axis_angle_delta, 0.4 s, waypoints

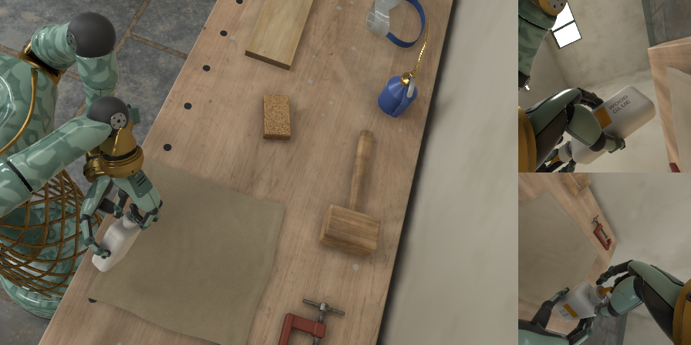R 362 -65 220, -24 -32 -92, 95 -29 -14, 14, tips 3 21 105, 24 58 105, 6 37 64. L 343 -91 139, 83 -45 -34, 31 87 -39, 56, tips 13 -6 104, 18 -74 105, 3 -74 105. Camera 536 -304 1039, 0 44 -90, 93 32 16

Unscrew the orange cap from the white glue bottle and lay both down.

right position: 0.0 0.0 0.0; rotation: 0.77 0.59 -0.25 0.3; gripper: 1.3; thumb: 1.2 0.2 -0.1; index: -1.2 -0.2 -0.1; middle: 0.0 0.0 0.0
left position: 0.0 0.0 0.0; rotation: 0.72 -0.22 0.66 0.4; gripper: 4.1; thumb: 0.1 -3.4 -0.7; index: -0.1 2.2 -0.3; middle: 0.0 1.3 -0.2
